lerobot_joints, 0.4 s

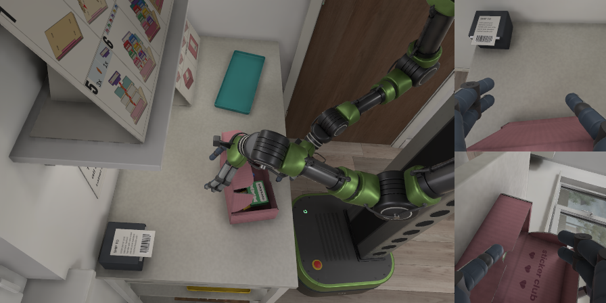R joints -27 -26 106 1 -36 -32, 421 3 897, 67 72 -17, -15 36 92, 68, tips 0 -43 145, 12 42 146, -12 42 147. L joints -15 16 96 29 -78 88, 660 37 1007, 58 5 -82, -9 -99 -12, 90, tips 0 54 146, 12 -53 147, -12 -53 147. Torso joints 709. Base. Camera 711 508 1823, -10 -55 -83, -99 8 7
{"right_j1.pos": -26.5, "right_j2.pos": -26.2, "right_j3.pos": 105.9, "right_j4.pos": 0.8, "right_j5.pos": -35.8, "right_j6.pos": -32.1, "right_grip.pos": 54, "right_thumb_x.pos": 0.0, "right_thumb_y.pos": -43.1, "right_thumb_z.pos": 145.1, "right_index_x.pos": 11.5, "right_index_y.pos": 42.4, "right_index_z.pos": 146.1, "right_middle_x.pos": -11.5, "right_middle_y.pos": 42.3, "right_middle_z.pos": 146.6, "left_j1.pos": -15.2, "left_j2.pos": 16.5, "left_j3.pos": 96.2, "left_j4.pos": 29.2, "left_j5.pos": -77.7, "left_j6.pos": 87.8, "left_grip.pos": 71, "left_thumb_x.pos": 0.0, "left_thumb_y.pos": 54.0, "left_thumb_z.pos": 145.7, "left_index_x.pos": 11.5, "left_index_y.pos": -53.0, "left_index_z.pos": 147.0, "left_middle_x.pos": -11.5, "left_middle_y.pos": -53.1, "left_middle_z.pos": 146.6, "t1.pos": 709.0, "forward.pos": 0.0, "left.pos": 0.0, "turn_left.pos": 0.0}

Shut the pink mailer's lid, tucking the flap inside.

{"right_j1.pos": -16.9, "right_j2.pos": -24.2, "right_j3.pos": 106.6, "right_j4.pos": 9.9, "right_j5.pos": -40.9, "right_j6.pos": -67.3, "right_grip.pos": 55, "right_thumb_x.pos": 0.0, "right_thumb_y.pos": -43.4, "right_thumb_z.pos": 145.1, "right_index_x.pos": 11.5, "right_index_y.pos": 43.2, "right_index_z.pos": 146.0, "right_middle_x.pos": -11.5, "right_middle_y.pos": 42.2, "right_middle_z.pos": 146.7, "left_j1.pos": -15.2, "left_j2.pos": 16.4, "left_j3.pos": 96.3, "left_j4.pos": 29.2, "left_j5.pos": -77.7, "left_j6.pos": 87.8, "left_grip.pos": 71, "left_thumb_x.pos": 0.0, "left_thumb_y.pos": 54.3, "left_thumb_z.pos": 145.6, "left_index_x.pos": 11.5, "left_index_y.pos": -53.4, "left_index_z.pos": 147.0, "left_middle_x.pos": -11.5, "left_middle_y.pos": -52.5, "left_middle_z.pos": 147.1, "t1.pos": 709.0, "forward.pos": 0.0, "left.pos": 0.0, "turn_left.pos": 0.0}
